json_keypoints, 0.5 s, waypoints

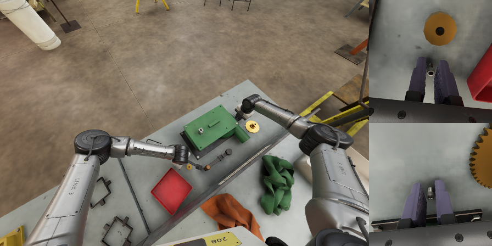R 540 -444 20, 0 0 -100, -92 -38 0, 16. L 328 -13 22, -1 0 -100, -68 74 0, 15. Base. Camera 220 -11 754, 42 -8 -90, -18 -98 0
{"right": {"points": [540.7, -444.8, 140.3, 557.1, -437.5, 20.3, 523.5, -451.4, 20.3]}, "left": {"points": [329.1, -13.1, 142.0, 316.4, -0.2, 22.0, 340.3, -26.1, 21.9]}, "base": [0.0, 0.0, 0.000]}

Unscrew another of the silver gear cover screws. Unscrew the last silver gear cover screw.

{"right": {"points": [540.7, -445.1, 150.9, 557.1, -437.7, 30.9, 523.6, -451.6, 30.9]}, "left": {"points": [329.1, -13.5, 151.3, 316.3, -0.4, 31.4, 340.7, -26.9, 31.3]}}
